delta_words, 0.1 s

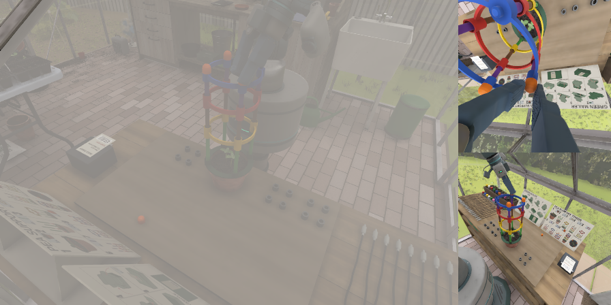R 44 267 562, -43 86 -26, 50 -1 -87, 19. Base. Camera 1533, 3 66 75, 100 -4 0

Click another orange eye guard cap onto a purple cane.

R left 1 down 2 tipaway 0 close 19 B500500500
